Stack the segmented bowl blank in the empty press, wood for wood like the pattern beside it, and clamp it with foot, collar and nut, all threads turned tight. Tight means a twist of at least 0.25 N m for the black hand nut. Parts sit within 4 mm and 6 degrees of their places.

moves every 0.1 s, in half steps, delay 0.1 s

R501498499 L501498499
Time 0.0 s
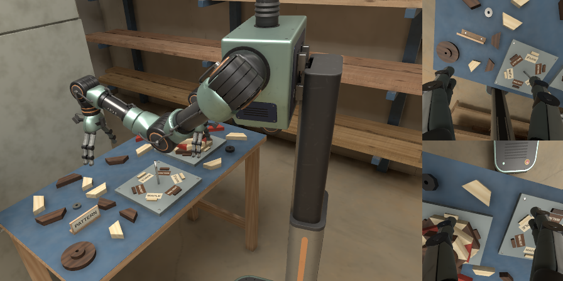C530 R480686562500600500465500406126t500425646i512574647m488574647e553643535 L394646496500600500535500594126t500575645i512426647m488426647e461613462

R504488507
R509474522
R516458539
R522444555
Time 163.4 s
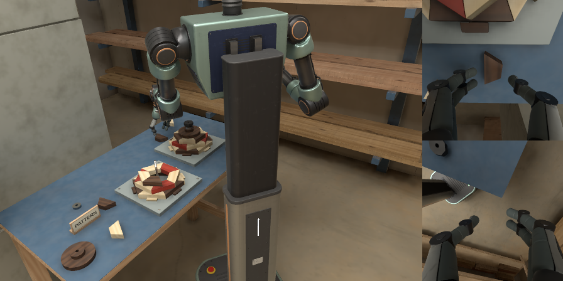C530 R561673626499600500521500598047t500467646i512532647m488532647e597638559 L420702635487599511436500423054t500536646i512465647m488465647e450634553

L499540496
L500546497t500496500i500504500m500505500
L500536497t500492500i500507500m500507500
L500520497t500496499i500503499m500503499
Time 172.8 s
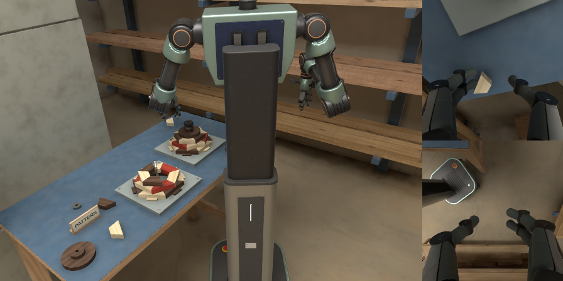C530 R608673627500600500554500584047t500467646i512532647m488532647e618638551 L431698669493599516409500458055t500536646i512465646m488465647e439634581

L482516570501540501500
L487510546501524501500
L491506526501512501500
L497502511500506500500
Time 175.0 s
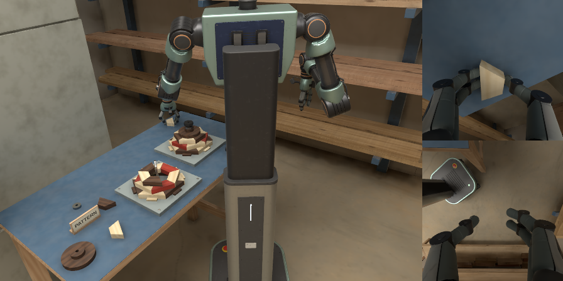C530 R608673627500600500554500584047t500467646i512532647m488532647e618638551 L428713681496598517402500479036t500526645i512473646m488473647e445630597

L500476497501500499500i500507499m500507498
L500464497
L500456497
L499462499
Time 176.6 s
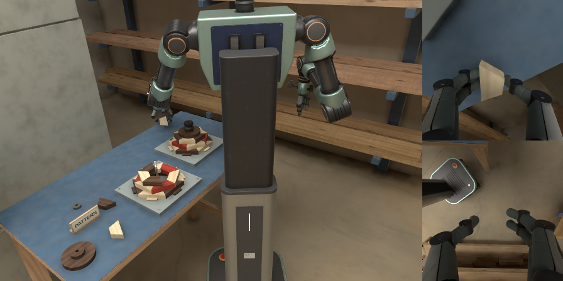C530 R600673610500600500552500585047t500467646i512532647m488532647e613638535 L418703659496598517403500476036t500526645i512473646m488473646e435631571

B446512512
B441513513
B439514514
B435515515
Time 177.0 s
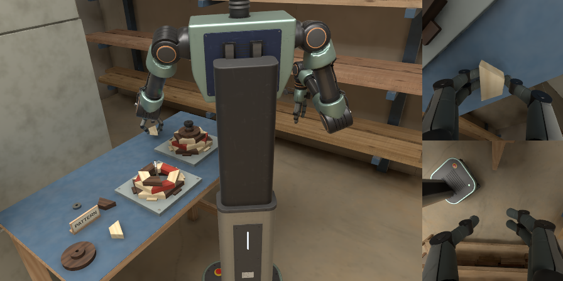C530 R590673588500600500548500587047t500467646i512532647m488532647e606638513 L407703629495598517404500473036t500526645i512473646m488473646e427631542

B433515515
B432515515
B432515515
B434515514
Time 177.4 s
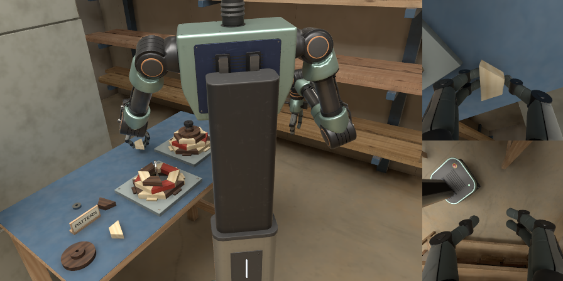C530 R580672560500600500544500590047t500467646i512532647m488532647e599638487 L395703593495598517405500468036t500526645i512473646m488473646e420631508

B436514514
B438514514
B442513513
B446512512
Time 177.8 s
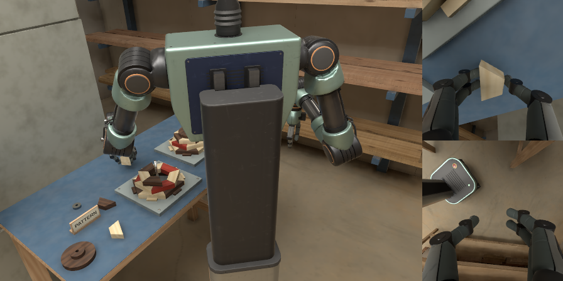C530 R572673535500600500540500591047t500467646i512532647m488532647e594638462 L386703560494598517407500464036t500526645i512473646m488473646e414631476

B451511511
B457510510
B462509508
B470507507
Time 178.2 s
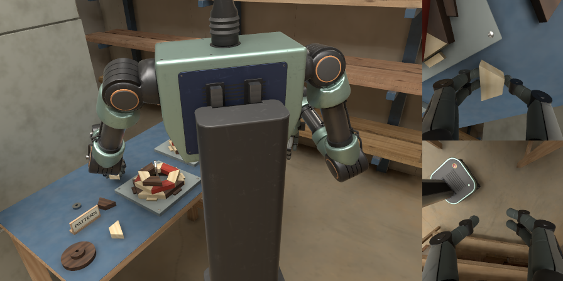C530 R567672515500600500537500593047t500467646i512532647m488532647e591638445 L380703534493598517408500461036t500526645i512473646m488473646e411631453

B477505505
B484504504
B492502502
hold
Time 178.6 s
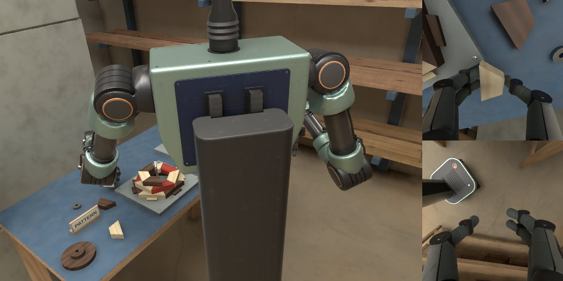C530 R565672509500600501536500593047t500467646i512532647m488532647e590638438 L378703526493598517408500460036t500526645i512473646m488473646e410631444

hold
hold
hold
hold
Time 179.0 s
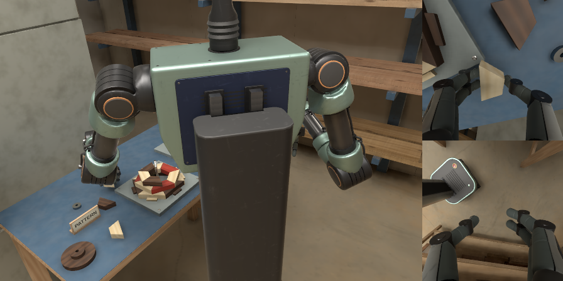C530 R565673511500600500537500593047t500467646i512532647m488532647e590638438 L378703528493598516408500460036t500526645i512473646m488473646e410631444

hold
hold
hold
hold
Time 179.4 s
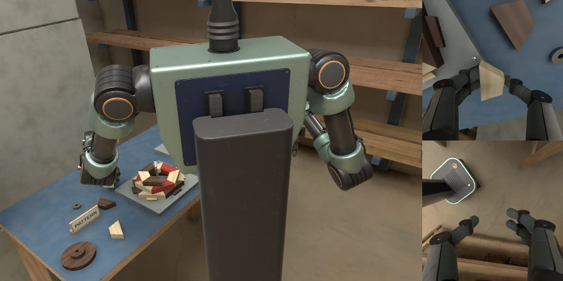C530 R565673510500600500536500593047t500467646i512532647m488532647e590638438 L378703527493598517408500460036t500526645i512473646m488473646e410631444

L503496497
L513488491500504500500
L531478483500510500500
L557462471500524500500
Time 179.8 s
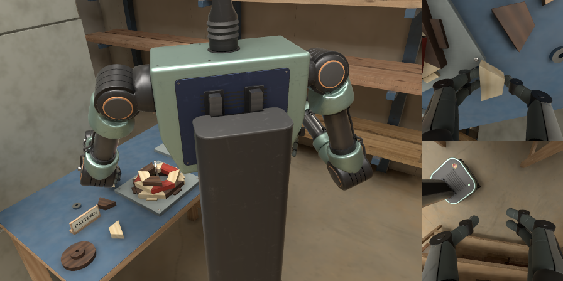C530 R565673510500600500537500593047t500467646i512532647m488532647e590638438 L381701526494598517407500463036t500526645i512473646m488473646e410632441

L580450463500538500500
L597444459499552501500
L607448461497560500500
L615462472497566500500
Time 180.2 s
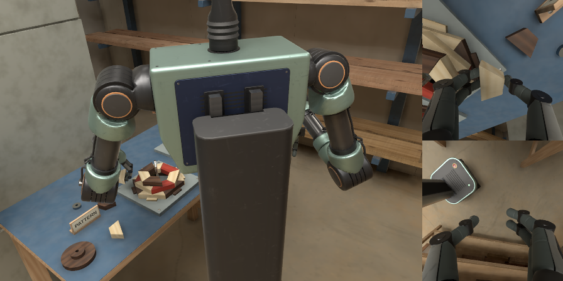C530 R565673510500600500537500593047t500467646i512532647m488532647e590638438 L401690517499598517400499499036t500526645i512473646m488473646e416637429

L621476488499568499500
L622492504499564499500
L617504517499556501500
L604510520500546500500
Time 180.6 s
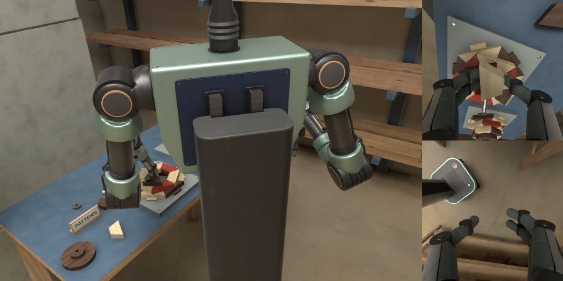C530 R565673510500600500537500593047t500467646i512532647m488532647e590638438 L428688517507599515411499545036t500526645i512473646m488473646e436642431

L581512519499532499500
L553512512499520499500
L531510507500510500500
L513504502
